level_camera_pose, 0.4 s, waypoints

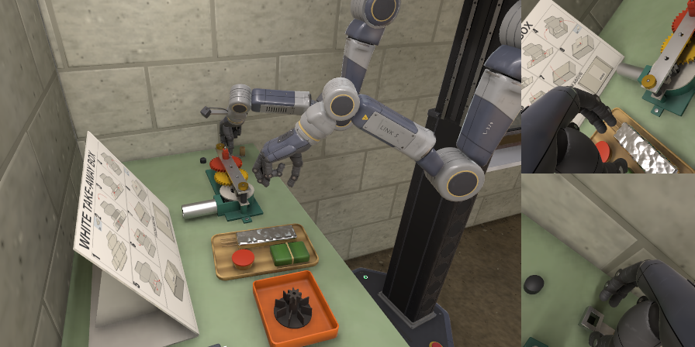R -109 553 1120, 0 100 0, -34 0 94, 38, tips 15 20 124, 24 73 126, 7 73 125, -10 40 66, -21 39 60. L 44 429 694, 0 100 0, 99 0 -15, 40, tips 16 -19 124, 24 -74 125, 6 -74 125, -10 -40 66, -21 -39 60. Base. Camera 601, 0 51 86, 100 -1 0
R473638530500600500466500594038t500500500i500500500m500500500r500500500l500500500 L511607424500600500599500485040t500500500i500500500m500500500r500500500l500500500 B500500500

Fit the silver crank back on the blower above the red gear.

R473641531500600500469500595037i500501500r500500499l500500499 L516605418500600500600500499039r500501499 B500500499
